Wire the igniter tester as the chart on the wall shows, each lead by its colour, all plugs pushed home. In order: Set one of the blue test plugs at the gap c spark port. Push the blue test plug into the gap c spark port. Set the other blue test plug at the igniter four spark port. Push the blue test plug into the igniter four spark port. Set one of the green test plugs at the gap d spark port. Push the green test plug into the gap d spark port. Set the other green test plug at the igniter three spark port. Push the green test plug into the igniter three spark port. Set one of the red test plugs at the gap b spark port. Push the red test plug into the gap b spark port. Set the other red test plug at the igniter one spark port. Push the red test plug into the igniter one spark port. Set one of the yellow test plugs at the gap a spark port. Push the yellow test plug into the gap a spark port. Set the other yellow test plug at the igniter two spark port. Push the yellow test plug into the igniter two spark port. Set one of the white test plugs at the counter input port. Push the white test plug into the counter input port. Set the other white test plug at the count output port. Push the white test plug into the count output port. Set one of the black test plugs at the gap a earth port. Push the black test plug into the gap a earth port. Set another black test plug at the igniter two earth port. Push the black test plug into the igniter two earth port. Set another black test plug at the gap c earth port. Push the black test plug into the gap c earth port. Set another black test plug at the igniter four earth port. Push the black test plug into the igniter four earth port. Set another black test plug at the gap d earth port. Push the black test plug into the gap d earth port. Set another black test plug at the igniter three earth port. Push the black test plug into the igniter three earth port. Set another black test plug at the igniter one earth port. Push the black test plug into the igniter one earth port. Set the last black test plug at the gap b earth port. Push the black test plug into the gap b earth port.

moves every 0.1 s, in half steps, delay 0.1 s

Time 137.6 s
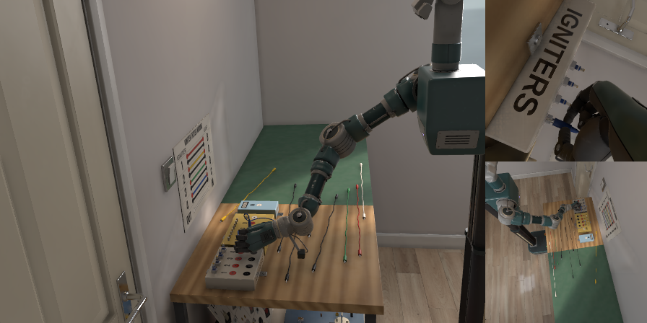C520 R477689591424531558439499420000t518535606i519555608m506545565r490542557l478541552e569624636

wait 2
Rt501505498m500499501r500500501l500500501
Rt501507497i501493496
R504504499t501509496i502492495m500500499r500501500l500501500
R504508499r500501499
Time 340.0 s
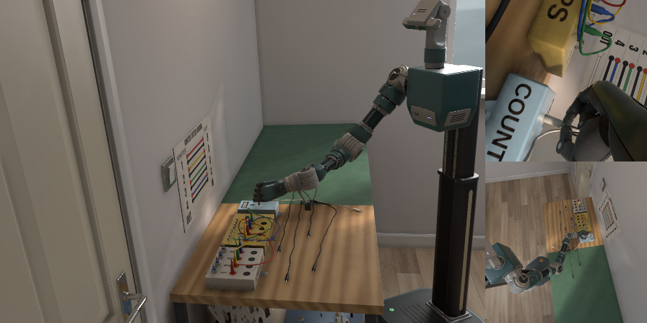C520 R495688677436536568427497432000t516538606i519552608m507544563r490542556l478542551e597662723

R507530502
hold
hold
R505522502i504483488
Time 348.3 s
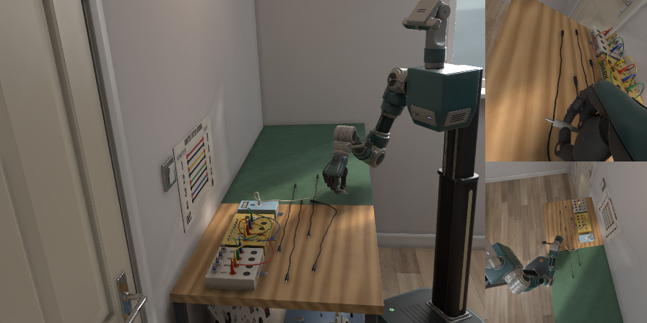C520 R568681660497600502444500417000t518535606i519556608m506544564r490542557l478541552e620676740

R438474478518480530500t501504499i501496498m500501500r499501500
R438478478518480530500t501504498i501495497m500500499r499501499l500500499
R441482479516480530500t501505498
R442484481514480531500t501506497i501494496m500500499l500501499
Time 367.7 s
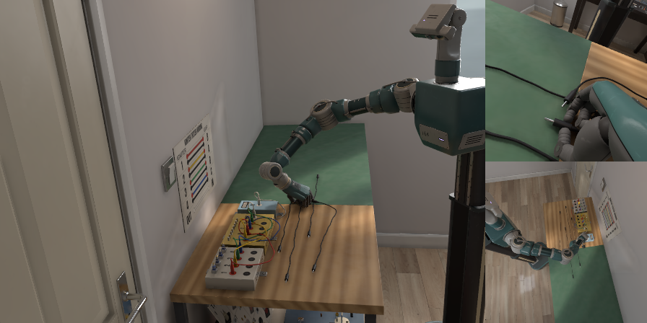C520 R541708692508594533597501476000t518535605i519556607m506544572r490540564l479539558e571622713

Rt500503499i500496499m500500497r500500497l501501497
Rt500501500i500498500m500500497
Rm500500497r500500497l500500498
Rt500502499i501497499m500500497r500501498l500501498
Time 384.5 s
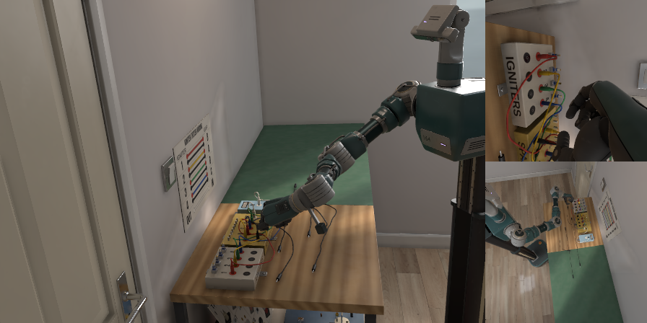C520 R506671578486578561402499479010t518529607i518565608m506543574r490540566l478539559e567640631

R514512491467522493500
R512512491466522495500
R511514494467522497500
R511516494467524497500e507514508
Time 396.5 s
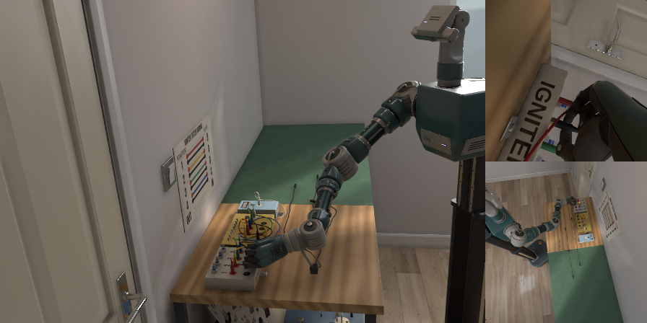C520 R483691569425536555440495420000t516536606i519555608m506545563r490543556l478542551e569643631

R503500501t503514492i503488491m500500503r500499502l501499501
R503496501t502505498i501498497m500498507r500497504l500499503
Rt501498500i499505499m500500507r500498508l501497506
R504494499t501497501i499506500m500500505r500499507l501498507
R504488499502500499500i499505500m500500502
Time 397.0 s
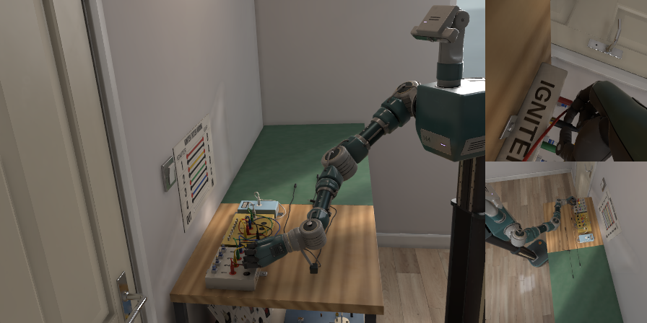C520 R483690569425536555440495420002t517534606i518559607m506544570r490540563l479539557e569643632

R502482499t501498500m500500502r500500502l500500502
R500478500504500499500t500499500i500501500m500500502r500500501l500500501
R503480501i500499500m500500502r500500501
R503486501m500500502
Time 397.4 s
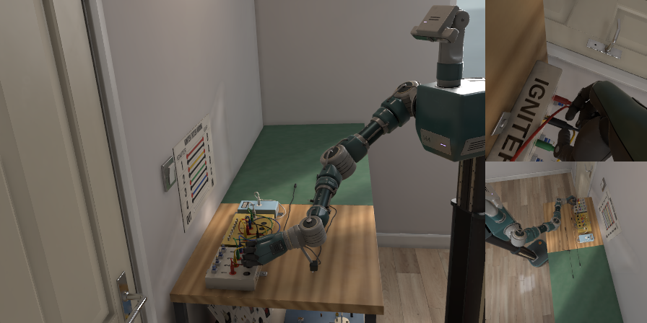C520 R483687569425536556440498420005t518533606i518562608m506544572r490540565l479539559e568642633

Rm500500502
hold
R503498497t500503500i500498500
Rt500505500i501495501
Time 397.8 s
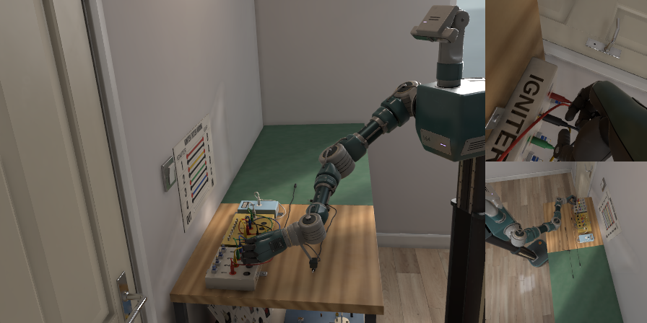C520 R483686569425536556440498420003t518534607i518560608m507543574r490540566l479539560e568642633

Ri501495500
Ri501495500
Ri500495500
Rt500501500i500495500
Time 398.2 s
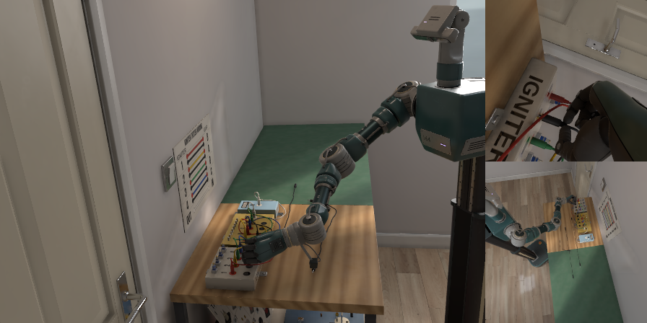C520 R483686569425536556440498420000t518537607i519554609m507543574r490540566l479539560e568642633

Rt500500498i500497498
Rt501510494i502490493m500500498r500500498l500501498
Rm500500497r500500497l501500497
Rt501508496i501492496m500500497
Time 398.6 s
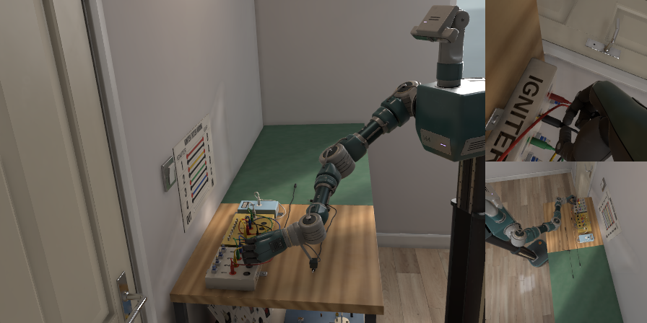C520 R483686569425535556440498420000t518537606i521553608m507544572r490540564l479539558e568642633

Rt501509496i500491495m500500497r500500497l500500498
Rt501509495i500490494m500500497l500501498
Rt501510495m500500497r500500497
Rt501511494i501489493m500500497r500501498l500501498
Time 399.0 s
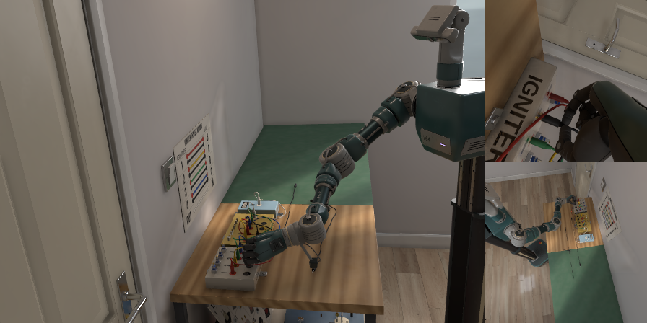C520 R483686569425535556440497420000t518537606i522553609m507544568r490540561l479540555e567642633

Ri500488492m500501498r500501498
R504506500t501512493l500501498
R506510500t502511494m500501498r500501498l500501498
R506516500t502510495i502490494m500500497r500501498
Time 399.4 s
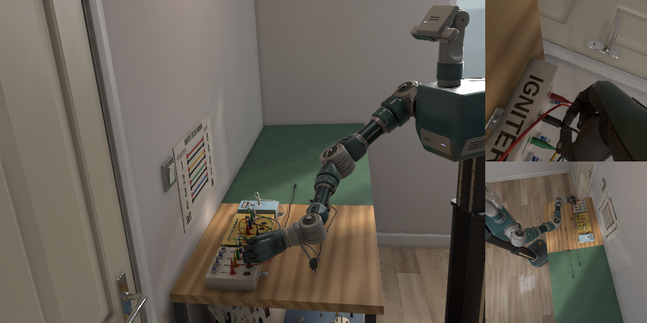C520 R483686569425535556440497420000t516538606i519553609m507545565r490542559l478541553e568642633

R504520500t502512494i502488492m500500497r500501498l500501498
R503524501t503514493i503487491r499501498
R503528503t504515491i503485489e505500490
R506532504i503484489e505502492
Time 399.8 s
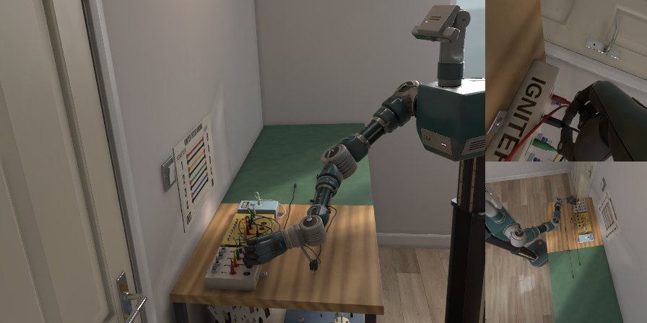C520 R483688569425535556440497420000t515538606i519553609m507545563r490543557l478542551e568642631

R506528504t505516490i504484488e506506493
hold
Rt505517490i504483488
Rt505518489i504482487
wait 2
R506520504t504512492i503488491m500500502r500500502l501499501
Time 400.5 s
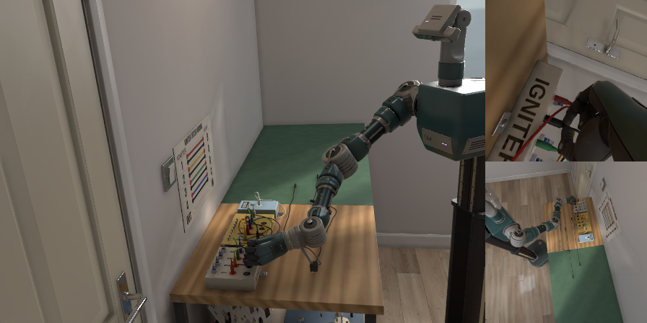C520 R483688569424535555440496420000t515538606i519553609m507545563r490543556l478542551e569642631

R504514505t503501498i500501497m500499507r501497504l501497503
R503508503t502492501i499510499m500499509r500498508l501498505
R504500500t502490501i498512500m500500505
R511490496t501490502i498511501m500500502l500499503
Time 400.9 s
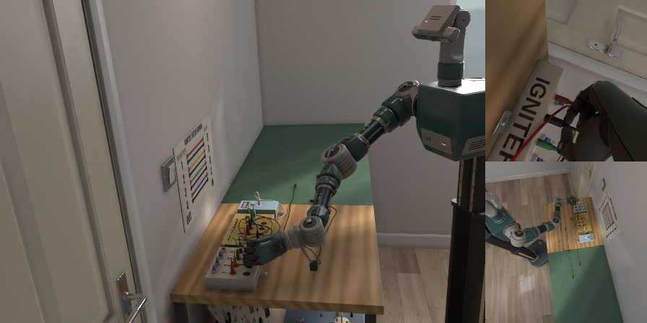C520 R483689570425536556440498420005t517533606i518561607m507543571r490540563l479540556e568642632

R518470491t500496500i499504500m500500502r500500502l500500502
R525458486m499500504r500500502l500500502
R528450483t500501500i500499500
R534438477i500499500l500500502
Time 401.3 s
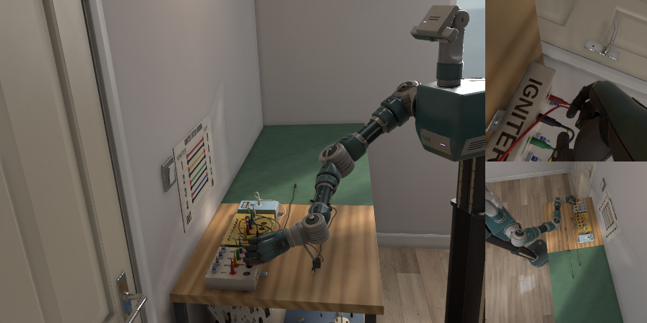C520 R487682567425536556440498420011t517529606i517566608m506543574r490540566l478539558e567641634

R537428473
R538420471
R537426473l501500500
R525452482e494480489
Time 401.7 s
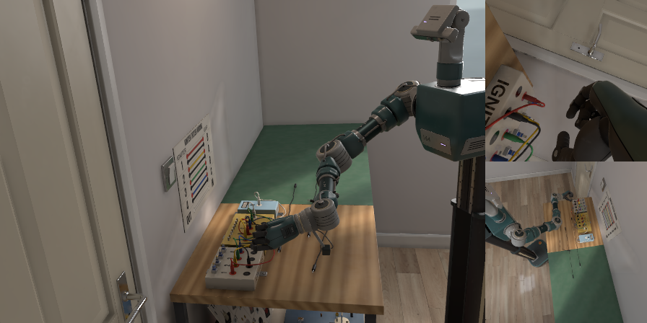C520 R494667561425536556440498420010t518529607i517565608m506543574r490540566l478539560e565637634

hold
hold
hold
B499499500
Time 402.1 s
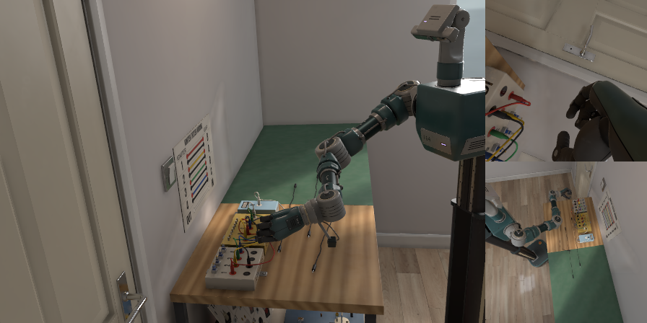C520 R495665561425536556440498420010t518529607i517565608m506543574r490540566l479539559e564635633

B496494500
B491485500
B484473500
B478463500
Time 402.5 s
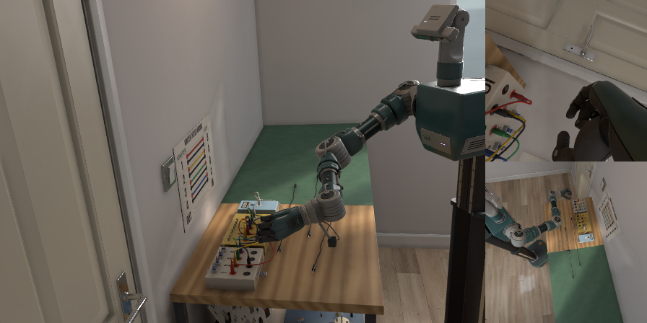C520 R496665564425535556440498420010t518529607i517565608m506543574r490540566l479539559e565635639

B473454500
B470448500
B467445500
B467445500
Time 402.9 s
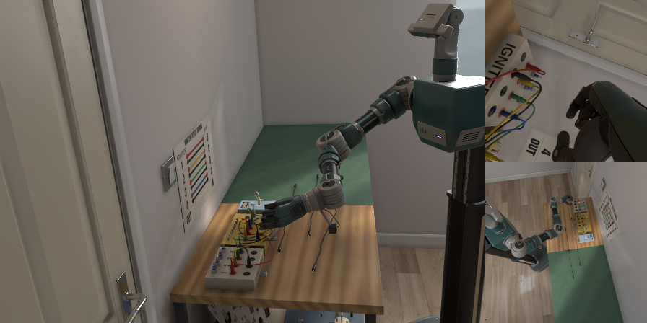C520 R501664587425536556440498420010t518529607i517565608m506543574r490540566l479539559e570635663

B468447500
B471451500
B474457500
B479465500
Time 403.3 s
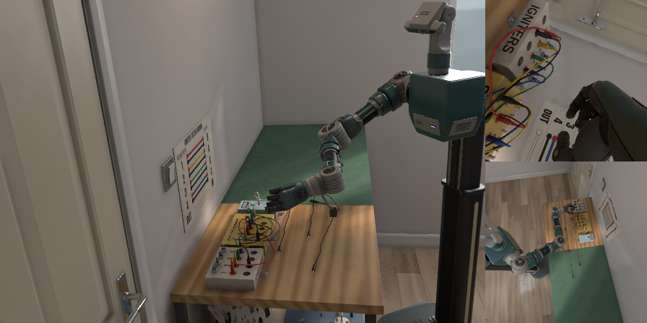C520 R506665615425536556440498420010t518529607i517565608m506543574r490540566l479539559e575635686

B485475500
B492486500
hold
hold
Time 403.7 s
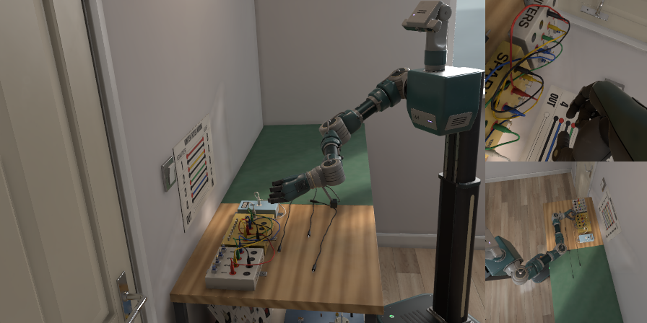C520 R508665623425536556440498420010t518529607i517565608m506543574r490540566l479539559e577635694

hold
hold
hold
hold
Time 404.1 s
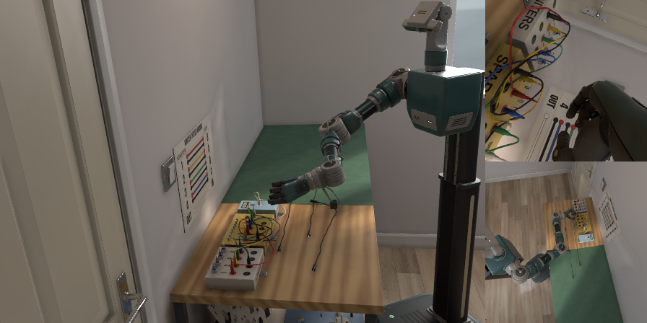C520 R508665622425536556440498420010t518529607i517565608m506543574r490540566l479539559e577635694

hold
hold
hold
R507500523498492494500
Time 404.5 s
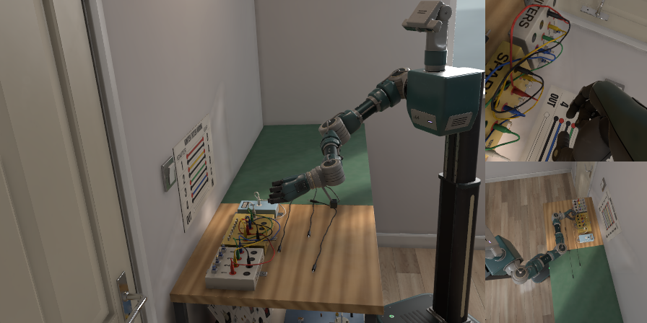C520 R508665622425536556440498420010t518529607i517565608m506543574r490540566l479539559e577635695

R512500549496484489500
R514502572493476481500
R518502577492470478500
R517502575490468478500
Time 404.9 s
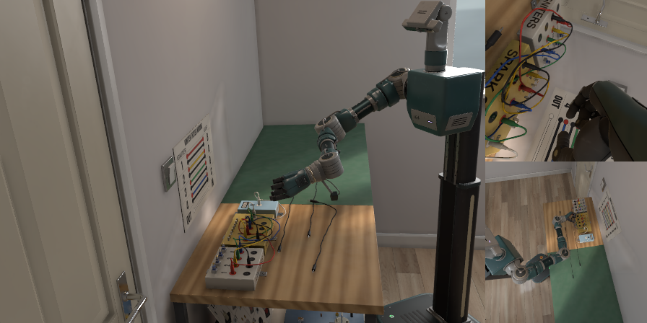C520 R510666634422547542453500412010t518529607i517565608m506543574r490540566l479539559e573636716

R518502570492468478500e497478625
R516504565493468475500
R514502561495468474500
R513504559495468474500
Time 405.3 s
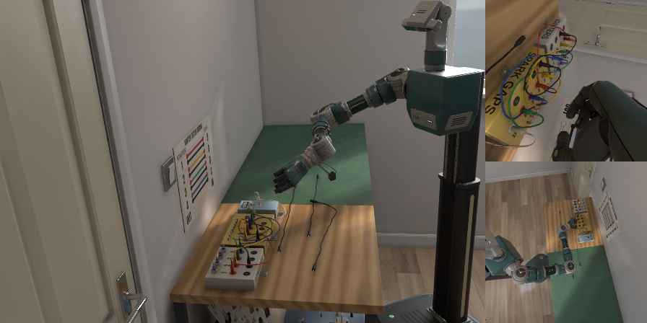C520 R513667646423560523472501404010t518529607i517565608m506543574r490540566l479539559e574631741

R513502557497468474500
R514504555497468474500
R513504553497468474500
R513506553499468475500
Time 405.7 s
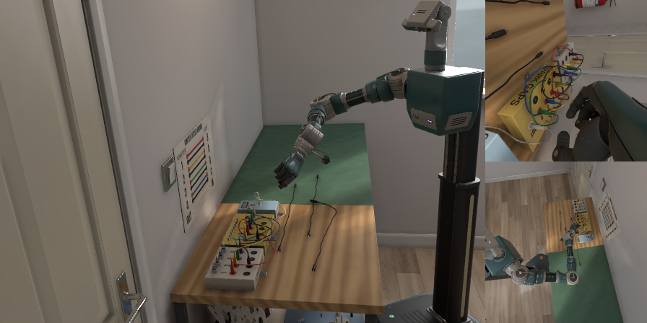C520 R517669658434575502498501400010t518529607i517565608m506543574r490540566l479539559e577621757

R511504553504470475500
R511504552505470474500
R510506550505468474500
R512508549505468474500
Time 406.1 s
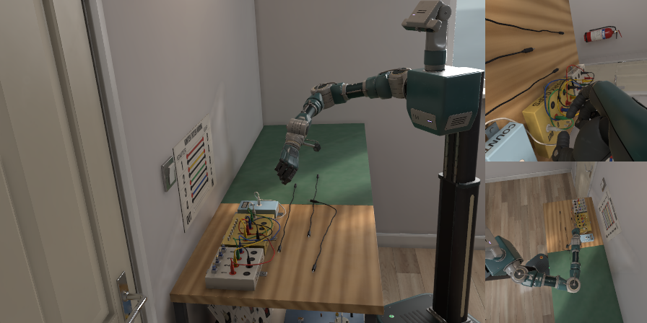C520 R519670668447584492517502402010t518529607i517565608m506543574r490540566l479539559e578612764

R514506548505468474500
R516506548507468474500
R513506546511466477500
R513508546513466478500
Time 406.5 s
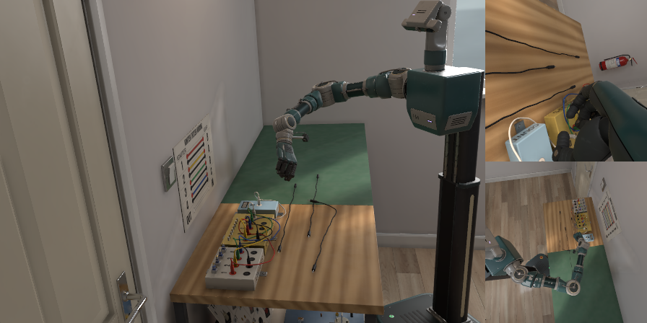C520 R522672679467594486543501410010t518529607i517565608m506543574r490540566l479539559e579613765

R516510548513468478500
R516510548513468478500
R514510550516468479500
R513512551518468480500
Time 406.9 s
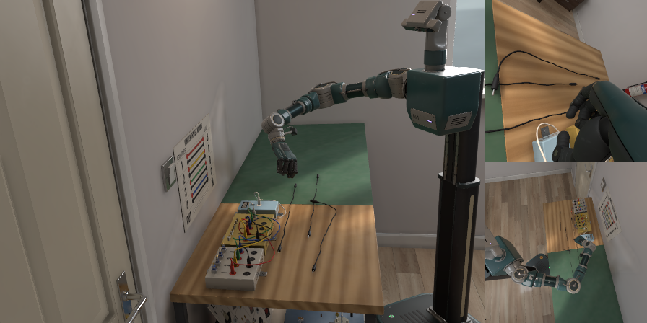C520 R526675690485598489563501422010t518529607i517565608m506543574r490540566l479539559e577614761

R514512550519470482500
R514512550520470484500
R515514552522468483500e483494466
R516518554522468483500e482496464
